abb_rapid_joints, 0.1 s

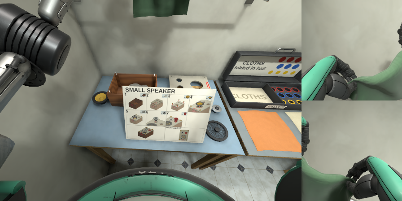R joints 120 41 -97 83 60 -42 64, 676 -134 610, 59 27 -76, 80 -4 60, 0, tips 17 41 123, 24 57 124, 5 56 124, -10 43 56, -22 42 51. L joints 92 4 -39 62 21 -77 32, 684 31 616, 49 -6 -87, -87 4 -49, 2, tips 15 -39 123, 21 -56 125, 4 -56 125, -13 -53 121, -28 -51 109. Torso joints 353. Base. Head 0 50. Camera 86 0 625, 62 0 -78, 0 -100 0
T_ROB_R: MoveAbsJ [119.6,40.9,-97.5,82.6,60.3,-41.8,63.7], vmax, fine, tool0;
T_ROB_R: g_MoveTo 0.4;
T_ROB_R: Set_thumb [16.8,41.1,122.7];
T_ROB_R: Set_index [24.0,57.0,124.5];
T_ROB_R: Set_middle [5.0,55.9,124.2];
T_ROB_R: Set_ring [-9.9,42.9,55.8];
T_ROB_R: Set_little [-21.6,41.7,50.7];
T_ROB_L: MoveAbsJ [91.9,3.9,-39.4,61.7,21.5,-77.0,32.0], vmax, fine, tool0;
T_ROB_L: g_MoveTo 1.7;
T_ROB_L: Set_thumb [14.5,-39.2,122.8];
T_ROB_L: Set_index [20.9,-56.0,125.5];
T_ROB_L: Set_middle [3.9,-55.7,125.2];
T_ROB_L: Set_ring [-12.5,-52.5,120.7];
T_ROB_L: Set_little [-28.1,-51.4,109.2];
Set_torso [352.6];
Set_base [0.0,0.0,0.0];
Set_head [-0.1,50.0];

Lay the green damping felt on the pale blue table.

T_ROB_R: MoveAbsJ [121.4,42.6,-96.4,85.6,61.3,-44.4,63.5], vmax, fine, tool0;
T_ROB_R: g_MoveTo 0.0;
T_ROB_R: Set_thumb [18.4,63.5,112.3];
T_ROB_R: Set_index [21.4,45.5,119.9];
T_ROB_R: Set_middle [5.0,44.4,118.3];
T_ROB_R: Set_ring [-10.0,43.0,55.6];
T_ROB_R: Set_little [-21.2,41.7,50.6];
T_ROB_L: MoveAbsJ [92.5,4.5,-38.7,65.1,21.9,-80.6,32.3], vmax, fine, tool0;
T_ROB_L: g_MoveTo 0.1;
T_ROB_L: Set_thumb [18.6,-62.7,111.9];
T_ROB_L: Set_index [19.9,-40.0,118.5];
T_ROB_L: Set_middle [4.5,-48.0,121.9];
T_ROB_L: Set_ring [-12.3,-50.9,119.9];
T_ROB_L: Set_little [-28.0,-51.3,109.2];
